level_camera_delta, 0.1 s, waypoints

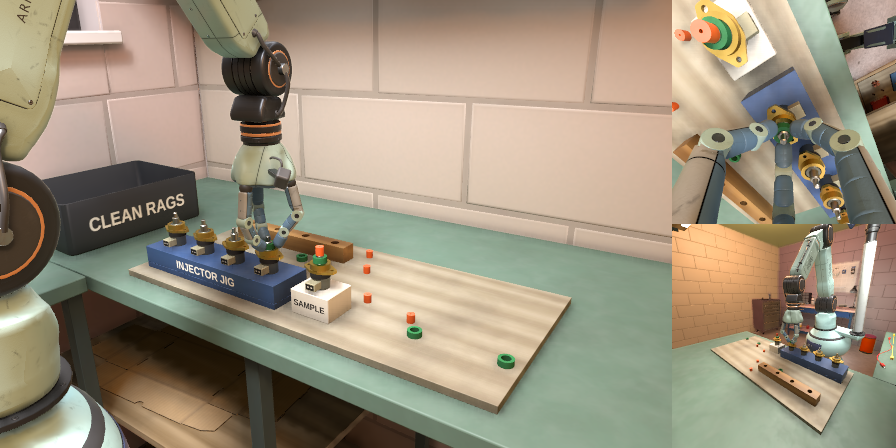R -111 293 785, -1 100 0, -99 0 10, 15, tips 0 -16 146, 13 8 147, -13 7 146. Base. Camera 398, -1 33 94, 100 2 0

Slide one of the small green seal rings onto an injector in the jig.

R500514500500500500485t500506497i493494496m506496497 B500500500
